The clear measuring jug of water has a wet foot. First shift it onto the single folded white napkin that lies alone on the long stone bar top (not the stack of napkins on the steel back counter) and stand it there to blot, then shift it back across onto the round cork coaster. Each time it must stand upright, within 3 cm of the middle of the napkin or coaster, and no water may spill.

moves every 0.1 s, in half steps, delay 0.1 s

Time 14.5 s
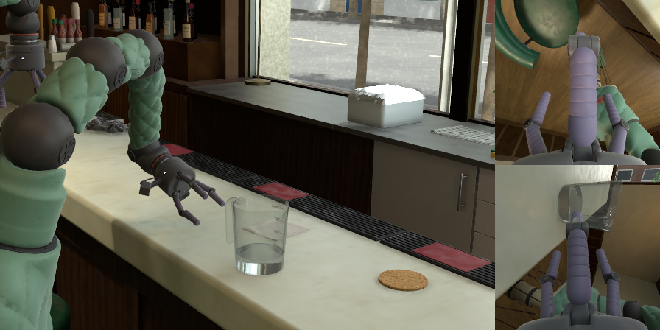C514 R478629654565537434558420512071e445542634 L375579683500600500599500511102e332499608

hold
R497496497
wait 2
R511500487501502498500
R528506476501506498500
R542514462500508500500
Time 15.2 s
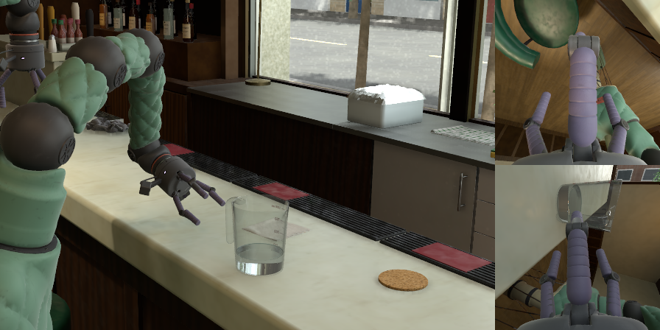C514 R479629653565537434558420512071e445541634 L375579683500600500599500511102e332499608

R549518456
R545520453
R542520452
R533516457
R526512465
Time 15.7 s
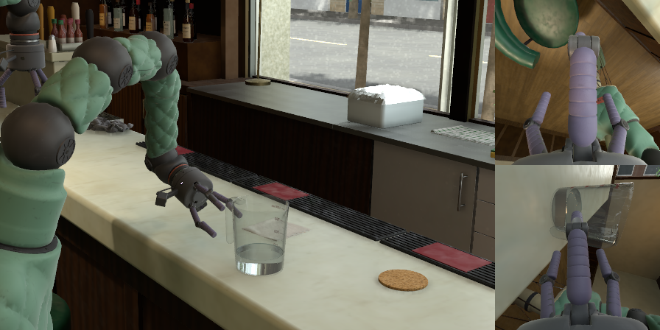C514 R489633645562537431559420510071e452542631 L375579683500600500599500511102e332499608

R517508477 L497498497
R507502488
hold
R499496497501500498460
R499496497501500498460
R499496497500500500460
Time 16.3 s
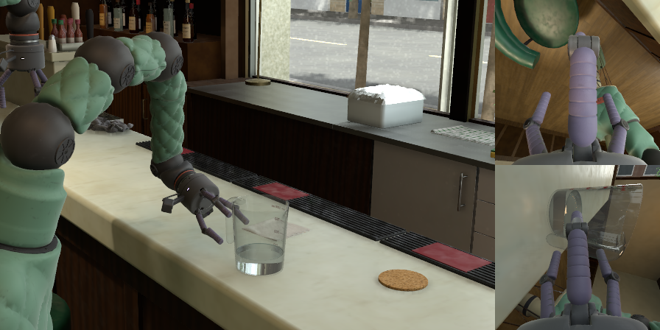C514 R492635642563537432559420510071e455542629 L375579683500600500599500511102e332499608

R499496497500500500460
R497496497500500500460
R497496497500500500472
hold
hold
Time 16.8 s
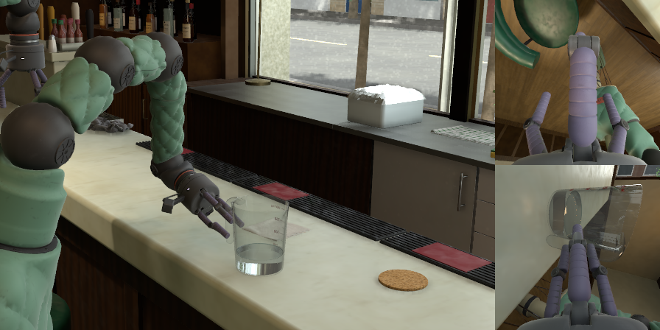C514 R492635642563537431559420510033e455542629 L375579683500600500599500511102e332499608

hold
hold
hold
R498484499
R499468504
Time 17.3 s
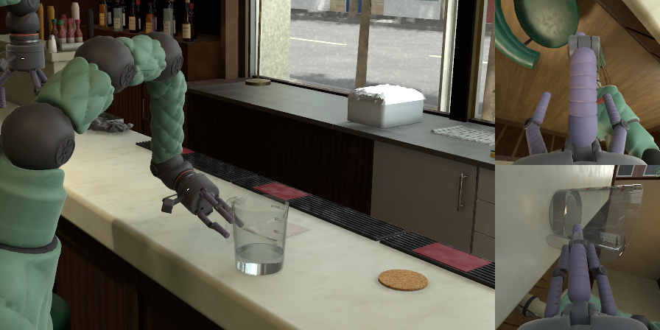C514 R492635642563537432559420510032e455542629 L375579683500600500599500511102e332499608

R500448506
R501436509
R500446506
R499464504
hold
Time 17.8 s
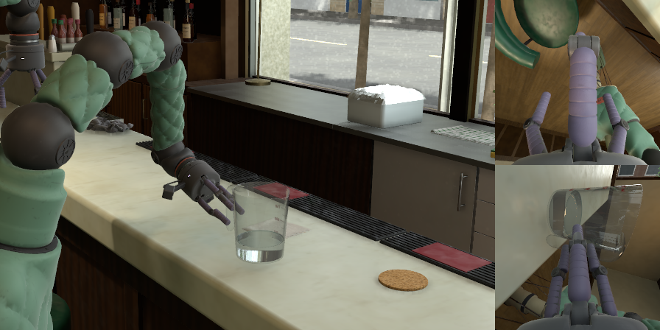C514 R492627643562538432559420509032e454536627 L375579683500600500599500511102e332499608

hold
hold
hold
R500494513497498497500
R503494533497494497500
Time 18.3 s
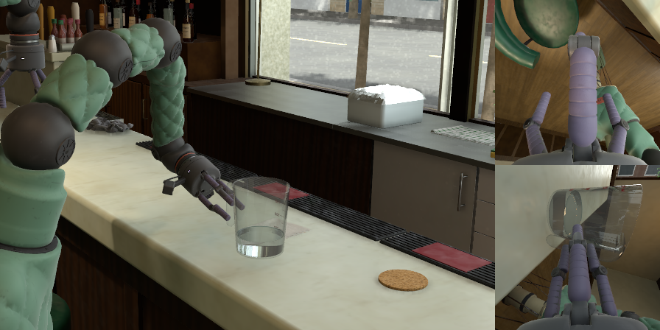C514 R492626644562538432559420510032e454535627 L375579683500600500599500511102e332499608

R506494558499488497500
R508494576499484497500
R512492594499480497500
R513492607499478497500
R515492619499476497500
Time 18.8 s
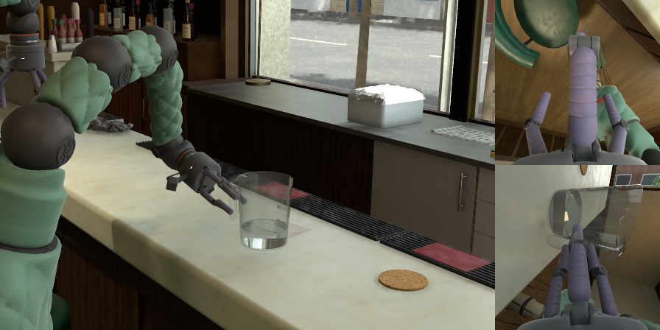C514 R494626655568537436558420515032e451540631 L375579683500600500599500511102e332499608

R517492624499474497500
R515494623499474497500
R514494616499474497500
R512502599499476497500
R510508581501478496500
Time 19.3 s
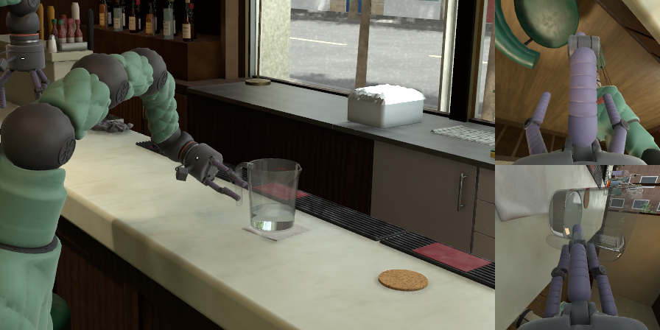C514 R497625681577537449555420524032e445553639 L375579683500600500599500511102e332499608

R507522560501484498500
R505528543
R502532522499496497500
R501528509
R498518499
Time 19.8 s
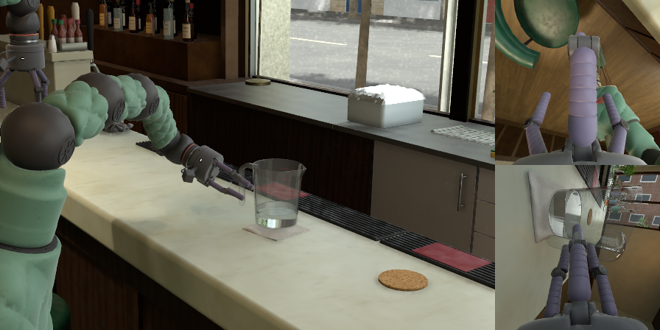C514 R499631694582538457553420529032e441566643 L375579683500600500599500511102e332499608

R497512497
hold
hold
hold
hold
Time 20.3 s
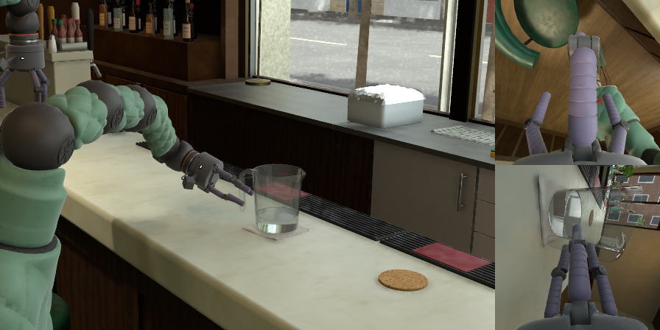C514 R499634695583536457551419530032e439571643 L374579683500600500599500511102e332499608

hold
R498494495499500497500
hold
hold
hold
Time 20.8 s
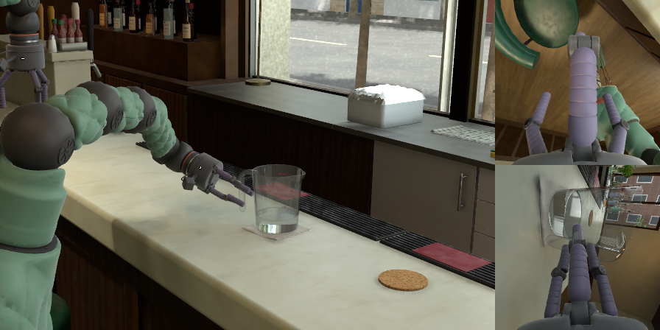C514 R499634695583535457550419530032e439572643 L375579683500600500599500511102e332499608

R498494495499500497500
hold
hold
hold
hold
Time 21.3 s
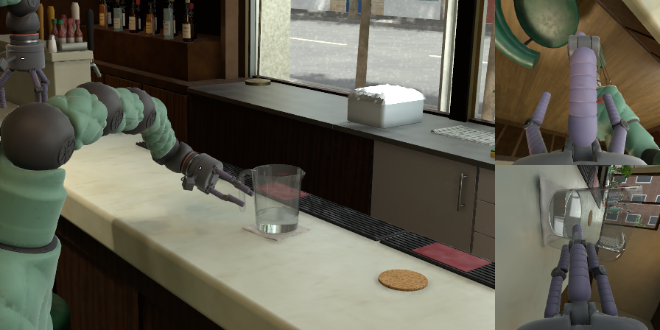C514 R499634695583535456550419531032e439572643 L375579683500600500599500511102e332499608

hold
hold
hold
hold
R498494495500500500531
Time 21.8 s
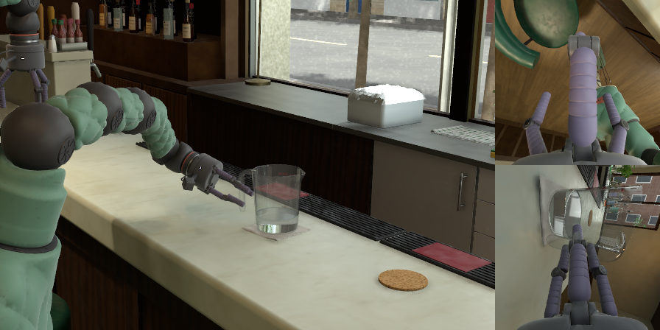C514 R499634695583535456550419531032e439572643 L375579683500600500599500511102e332499608

hold
hold
R498496495
hold
hold
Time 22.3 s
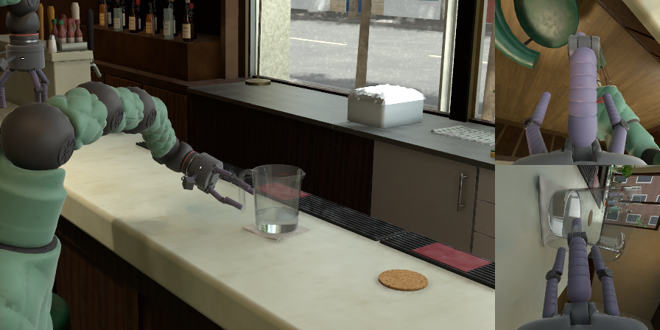C514 R499634695583535456550419531060e439572643 L375579683500600500599500511102e332499608

hold
hold
hold
hold
hold
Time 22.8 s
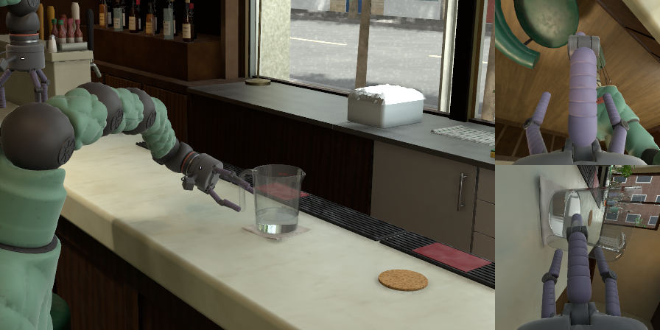C514 R499634695583535456550419531063e439573643 L375579683500600500599500511102e332499608

hold
hold
hold
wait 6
R497494492503500503500
R497494492505500504500
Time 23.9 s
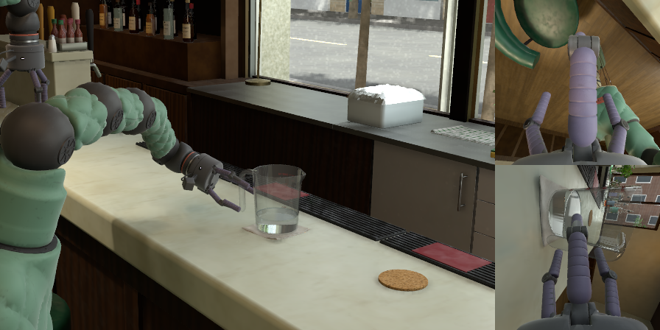C514 R499634695583535456550419531063e439573643 L375579683500600500599500511102e332499608

hold
hold
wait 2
R497496497500500500460
R498496495500500500460
R498496495500500500460
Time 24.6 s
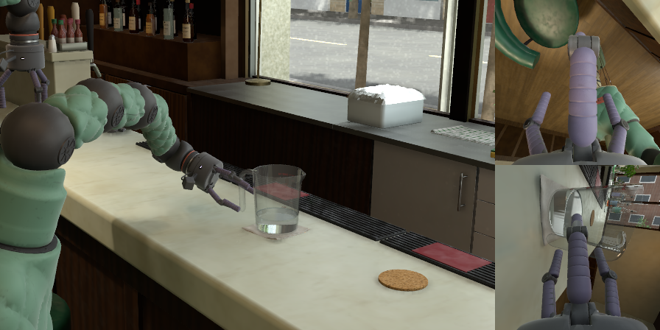C514 R499634695582537457552420529063e440570643 L375579683500600500599500511102e332499608

R498494495500500500460
R498494495500500500464
hold
R498490495
R501476492
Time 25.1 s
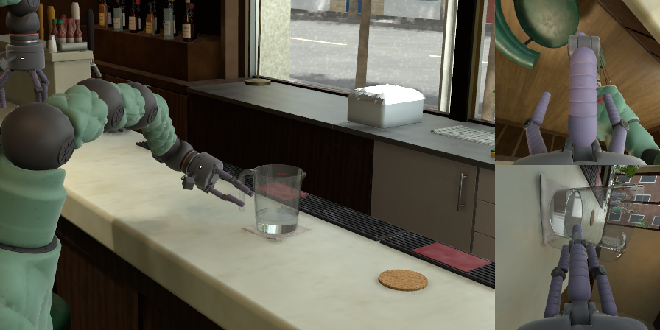C514 R499634694582538457552420529032e440570643 L375579683500600500599500511102e332499608

R504458489
R507440488
R505436487
R502452490
hold
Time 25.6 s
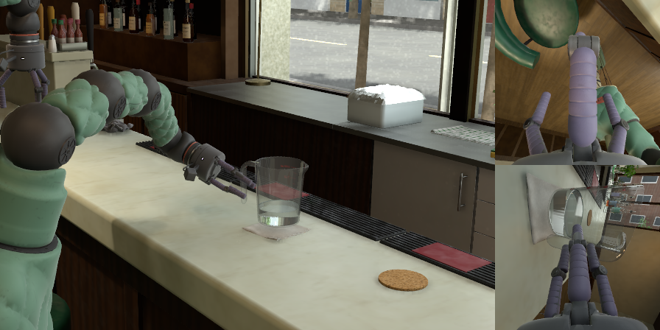C514 R500628693582539457553420529032e442561642 L375579683500600500599500511102e332499608

hold
hold
R498494495500500496500
hold
hold
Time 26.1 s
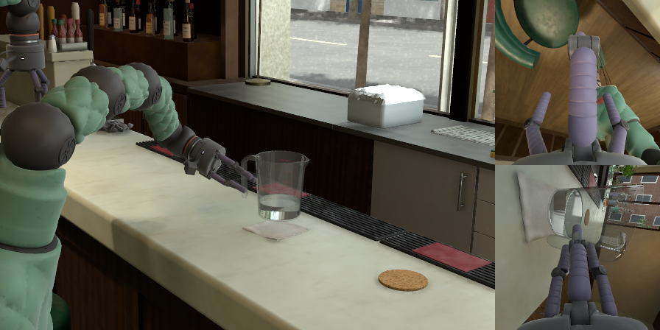C514 R501625693582538457553420529032e442559641 L375579684500600500599500511102e332499608

R509492482
R523492466
R540492445
R553492426
R566494410499502497500
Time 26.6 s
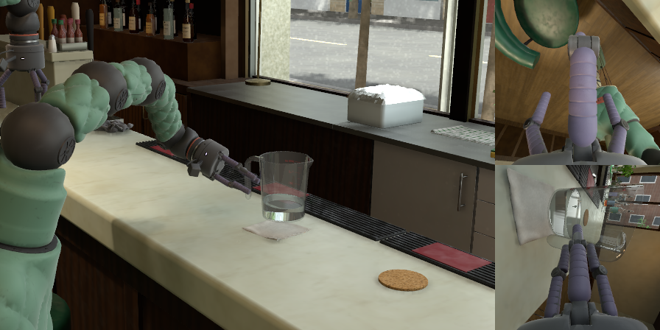C514 R504625689582538457552420529032e446555640 L375579684500600500599500511102e332499608

R577492399
R582492390
R586492385
R587492383
R587492383
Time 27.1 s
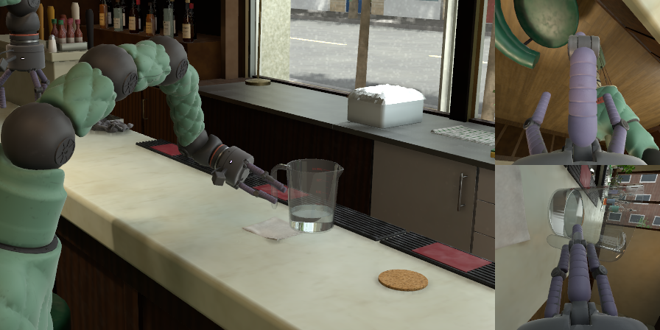C514 R520625669582538457552420529032e458543630 L375579683500600500599500511102e332499608

R587492383
R588492386
R588494386
R588494386
R585494387
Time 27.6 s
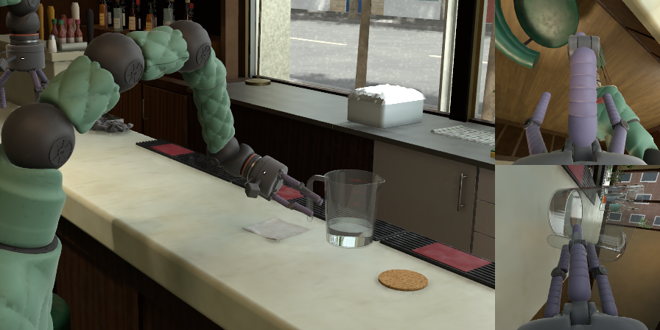C514 R539625646582538457552420529032e470535616 L375579683500600500599500511102e332499608

R582494390
R574496400
R563504413
R549518433
R535528451
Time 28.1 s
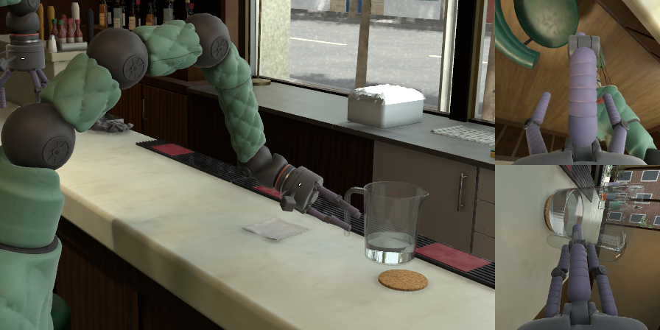C514 R556625624582538457552420529032e479532604 L375579683500600500599500511102e332499608

R520532469
R509532482
R501524492
R498514495
R497506497
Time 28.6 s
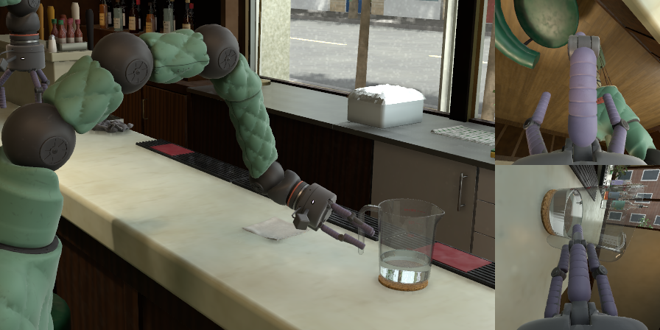C514 R561632618582538457552420529032e483537602 L375579683500600500599500511102e332499608

hold
hold
hold
R499496497500500500531
hold
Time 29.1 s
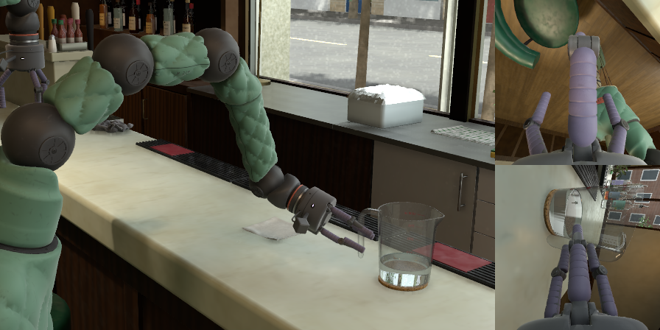C514 R561634618582537457552420529032e483538603 L375579683500600500599500511102e332499608

hold
hold
hold
hold
R494496498
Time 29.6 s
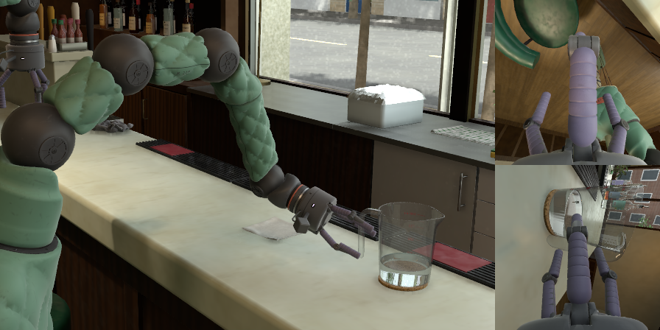C514 R561634618582537457552420529063e483538603 L375579683500600500599500511102e332499608

R478488507
R459478517
R435462531
R419450540
R412436542
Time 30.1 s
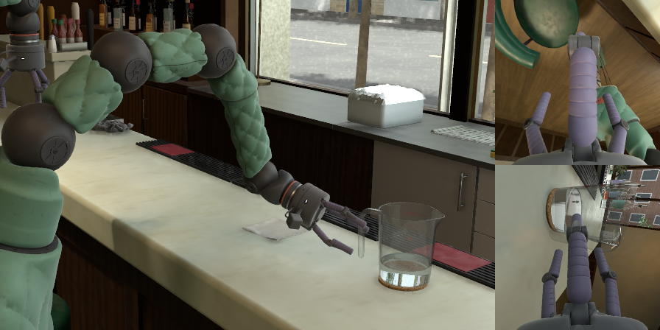C514 R556631621582537457552420529063e481536604 L375579683500600500599500511102e332499608

R414426540500500500539
R428428533
R444436524
R467458513
R483476504
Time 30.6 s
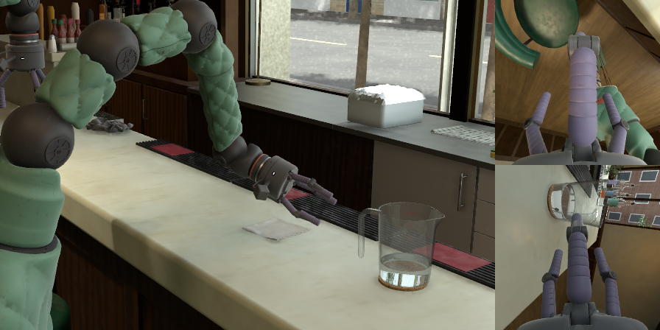C514 R540619629582537457552420529063e472525606 L374579683500600500599500511102e332499608

hold
hold
hold
hold
hold
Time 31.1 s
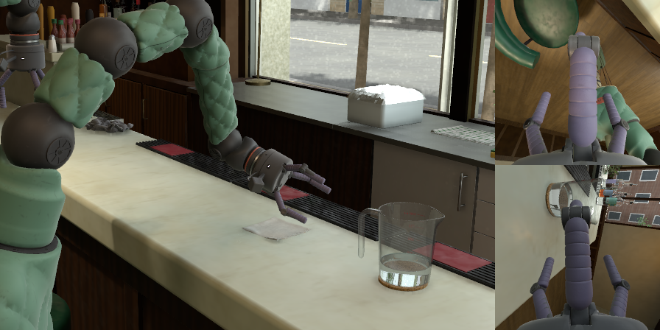C514 R538616630582537457552420529102e471523606 L375579683500600500599500511102e332499608

hold
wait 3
R498498499
hold
hold
R498496499
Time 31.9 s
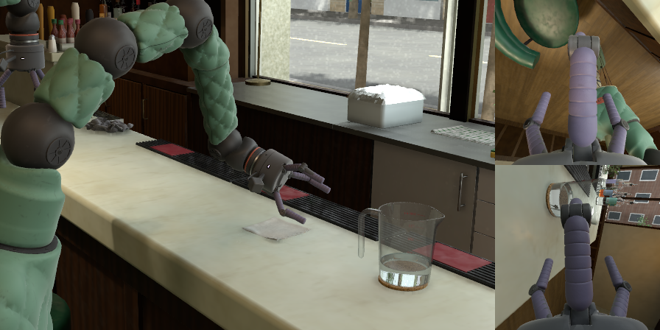C514 R538616630582537457552420529102e471523606 L375579683500600500599500511102e332499608

hold
hold
hold
hold
hold
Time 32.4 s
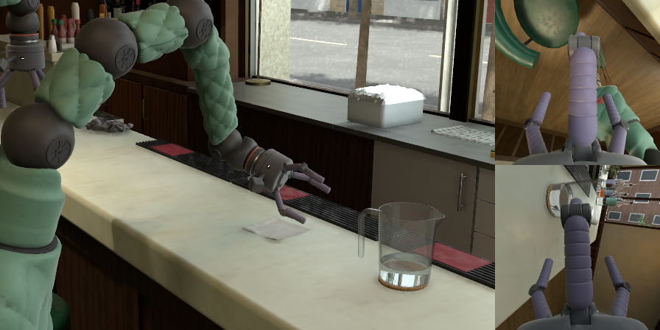C514 R538616630582537457552420529102e471523606 L375579683500600500599500511102e332499608

hold
hold
hold
hold
hold
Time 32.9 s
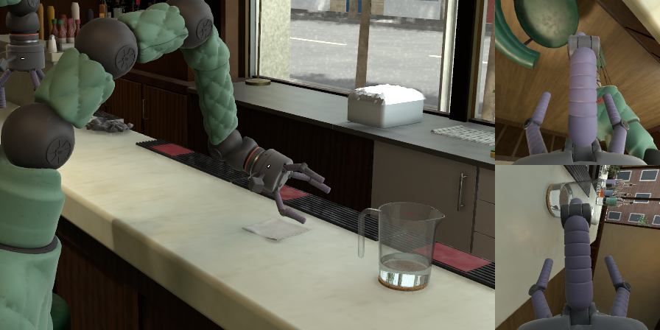C514 R538616630582537457552420529102e471523606 L375579683500600500599500511102e332499608

done
